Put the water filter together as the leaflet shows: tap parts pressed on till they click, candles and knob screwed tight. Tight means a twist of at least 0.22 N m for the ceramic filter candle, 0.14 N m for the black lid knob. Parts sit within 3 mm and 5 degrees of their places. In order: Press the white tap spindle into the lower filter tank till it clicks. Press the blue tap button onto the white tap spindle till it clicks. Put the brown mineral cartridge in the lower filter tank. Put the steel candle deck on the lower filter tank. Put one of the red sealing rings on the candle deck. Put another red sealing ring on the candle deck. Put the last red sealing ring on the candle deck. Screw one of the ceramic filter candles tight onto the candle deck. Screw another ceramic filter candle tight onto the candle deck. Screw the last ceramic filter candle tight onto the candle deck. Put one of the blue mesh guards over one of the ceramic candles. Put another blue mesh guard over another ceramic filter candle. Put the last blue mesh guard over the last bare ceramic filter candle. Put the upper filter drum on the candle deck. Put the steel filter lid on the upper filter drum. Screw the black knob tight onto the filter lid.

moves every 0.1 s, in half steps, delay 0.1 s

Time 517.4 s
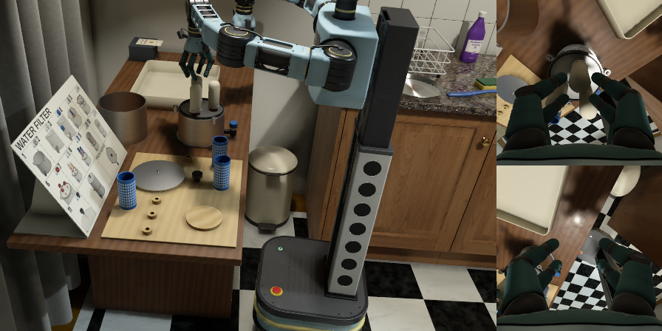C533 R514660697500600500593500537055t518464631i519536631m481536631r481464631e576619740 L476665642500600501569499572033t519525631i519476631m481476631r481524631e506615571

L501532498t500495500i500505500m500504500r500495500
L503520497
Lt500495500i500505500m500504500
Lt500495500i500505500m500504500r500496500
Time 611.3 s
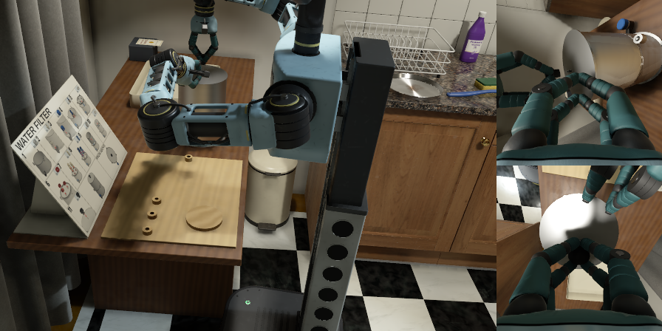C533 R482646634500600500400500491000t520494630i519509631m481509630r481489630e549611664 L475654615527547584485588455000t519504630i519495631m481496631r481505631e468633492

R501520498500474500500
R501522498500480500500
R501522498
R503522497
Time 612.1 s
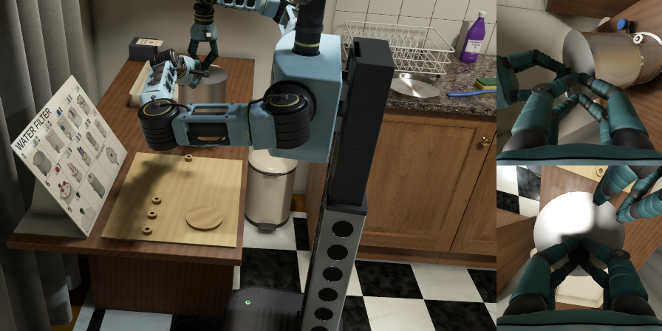C533 R482652634501600500403500476000t520494630i519509631m481509630r481489630e550613664 L475654615527547584485588455000t519504630i519495631m481496631r481505631e468633492

Rt499505499i500492497m500494498r500506498
Rt499505498i500491496m500493497r500507497
Rt499506498m500492497r500508497
Ri500490496
R501500498501526498500t498507497i500488495m500490496r500511496 L503500500t500477485i500535473m500536471r500464472
R501500498501574498500t498508496m500489495r500511495 L503504505t500482489i500529480m500530478r500470479
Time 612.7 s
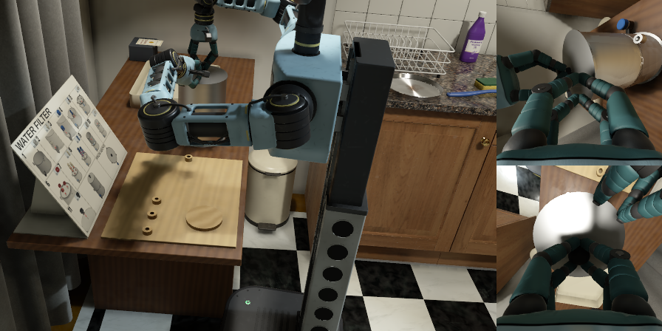C533 R482652634500600500403500477000t520494631i519509631m481509630r481489630e550613664 L475654615527547584485588455000t519504630i519495631m481496631r481505631e468633492

R501502498500616500500i500487494 L504508511t500485492i500525484m500526483r500475484
R503502497502642501500 L505512512t500487493i500522487m500523486r500478487
R503500497502652501500 L505512510t500488494i500520489m500521488r500480489
R503500497502656501500 L503512505t500489495i500518490m500519489r500482490
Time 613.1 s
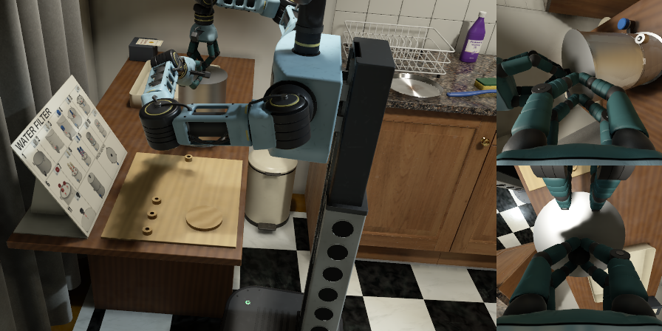C533 R482652634501600500407501538000t520494630i519509631m481509630r481490630e550613664 L476656617527547584485588455000t519505630i519495631m481495631r481505631e469634494

R503500497500656500500e501496498 L503508503t500490495i500517491m500518490r500483491
R503500497500656500500 L503508500t500490496i500516492m500517491r500484492
R501500498500656500500 Lt500491496i500515493m500516492
R501500498501656498500 L503504497r500485492
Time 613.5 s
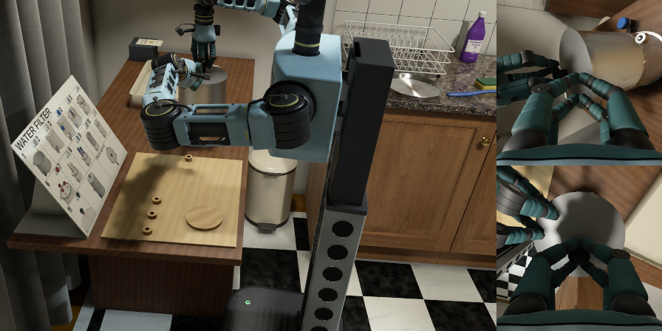C533 R482652634500600500471500596000t520494630i519509631m481509630r481490630e550613664 L476657618527547584485588455000t519505630i519495631m481495632r481505631e469634495

R501502498501656498500 Lt500492496i500513493m500515492r500486493
R501500498500656500500
R501500498502654501500 Li500514493
R501500498500654500500e501496498
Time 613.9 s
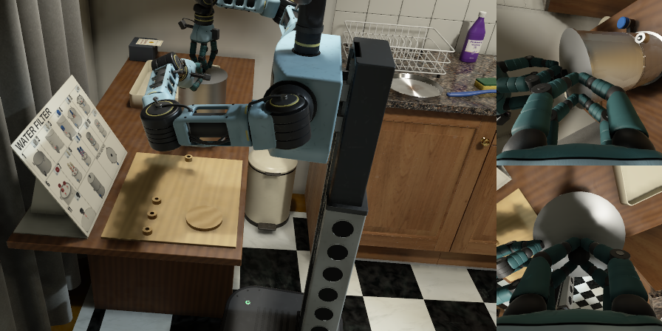C533 R482652635501600500556500583000t520494630i519509631m481509630r481490630e550613664 L476657617527547584485588455000t519505630i519494631m481494632r481505631e469635495

R501502498501654498500
R501500498500656500500
R501500498501656498500
R501502498500656500500
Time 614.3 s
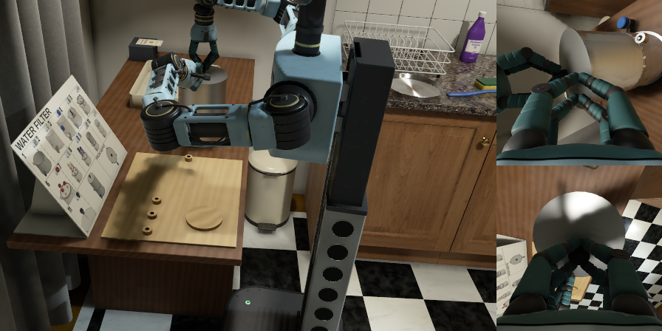C533 R482652634500600500600500510000t520494630i519509631m481509630r481490630e550613664 L476657617527547584485588455000t519505630i519494631m481494632r481505631e469635495

R501502498500654500500
R501502498500654500500
R501500498500654500500e500490497
R501500498500656500500
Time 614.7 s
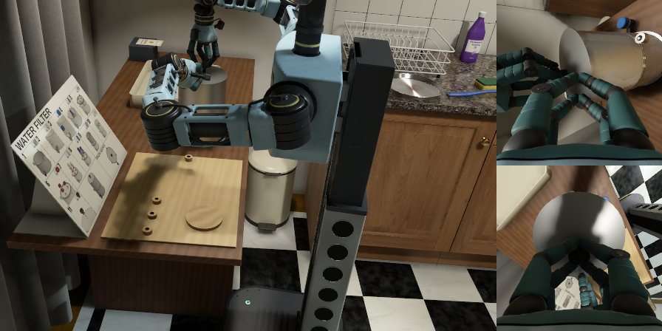C533 R482653634500600500571500429000t520494630i519509631m481509630r481490630e550613664 L476657617527547584485588455000t519505630i519494631m481494632r481505631e469635495

R501500498500656500500
R501502498500656500500
R501502498500654500500
R501502498500654500500
